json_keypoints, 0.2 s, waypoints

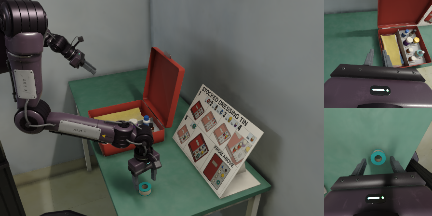R 324 -401 53, 0 -1 -100, -100 0 0, 70. L 464 220 263, 62 -34 -71, -48 -87 0, 24. Base. Camera -151 -1089 868, 54 67 -51, 78 -63 0
{"right": {"points": [324.6, -400.6, 172.6, 369.1, -401.5, 52.4, 279.2, -401.3, 52.8]}, "left": {"points": [389.8, 260.8, 348.0, 453.1, 200.6, 262.9, 474.3, 239.0, 262.8]}, "base": [0.0, 0.0, 0.000]}

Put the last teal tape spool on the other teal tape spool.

{"right": {"points": [324.3, -399.9, 146.2, 369.1, -400.7, 26.1, 279.2, -400.4, 26.2]}, "left": {"points": [389.8, 260.5, 348.1, 453.1, 200.3, 263.0, 474.4, 238.7, 262.9]}, "base": [-0.1, 0.1, 0.000]}
